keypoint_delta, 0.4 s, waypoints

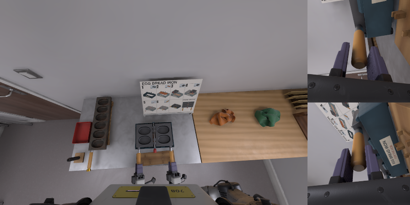R 130 827 -140, -5 0 100, -35 94 -2, 25. L -103 826 -151, -5 0 100, -36 93 -2, 33. Base. Head 0 69. Camera 915, 0 93 36, 100 0 0

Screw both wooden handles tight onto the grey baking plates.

R500500500493523500507476500 L500501500 B500500500
